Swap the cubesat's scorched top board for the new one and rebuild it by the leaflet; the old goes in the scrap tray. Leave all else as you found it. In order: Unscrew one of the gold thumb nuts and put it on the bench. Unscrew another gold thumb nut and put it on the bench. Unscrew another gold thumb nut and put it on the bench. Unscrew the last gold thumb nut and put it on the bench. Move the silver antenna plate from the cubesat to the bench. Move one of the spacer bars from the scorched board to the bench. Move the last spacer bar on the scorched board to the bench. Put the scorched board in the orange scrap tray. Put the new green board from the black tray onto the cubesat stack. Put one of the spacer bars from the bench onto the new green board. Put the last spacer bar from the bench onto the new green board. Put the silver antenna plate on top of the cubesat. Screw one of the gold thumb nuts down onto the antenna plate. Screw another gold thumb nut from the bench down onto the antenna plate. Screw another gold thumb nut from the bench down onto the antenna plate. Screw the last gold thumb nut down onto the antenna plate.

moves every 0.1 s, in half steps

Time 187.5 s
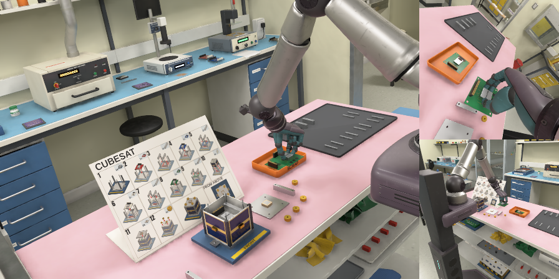C524 R542647533500600500573500568021t515528624i524563625m507564625r489543556l478542551e559522477

R401476392500498500500e477494450
R401476392
R401476392
R401478392498498501500
R401478392
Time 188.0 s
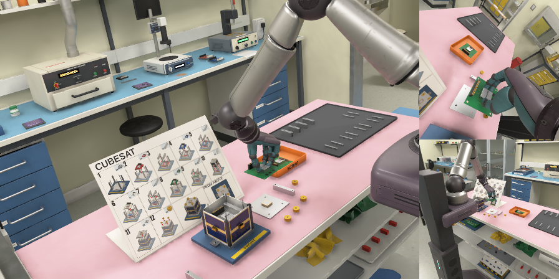C524 R520642509500600501573500569021t515528624i524564625m507564625r489543556l478542551e553522466

R401480392e468518457
R401482392500498500500e466524458
R401484392e464532459
R404486395
R419492408498498501500
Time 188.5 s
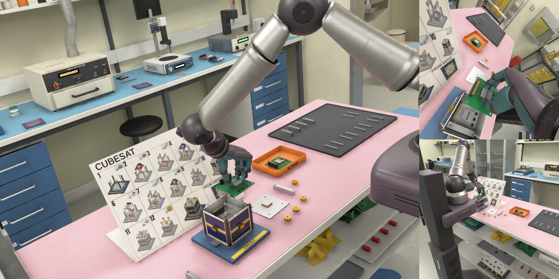C524 R498639486500600501572499569021t515528624i524563625m507564625r489543556l478542551e546527456

R436504428
R463516458
R484524479
R498520494
Rt503521494i498489496
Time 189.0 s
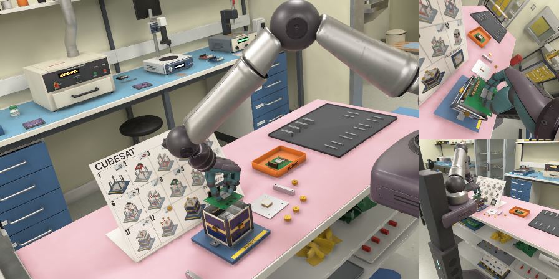C524 R492642479500600500572500570021t515528624i524564625m507564625r489543556l478542551e541533452

hold
hold
hold
hold
R504498502
R507498502
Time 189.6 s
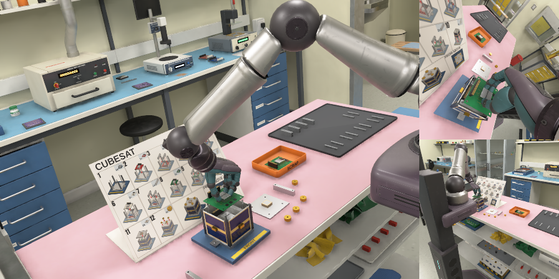C524 R492642479500600500571500570021t515528624i524563625m507563625r489543556l478542551e541533452

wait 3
R503498500
hold
hold
R503502500
R504506502500498500500
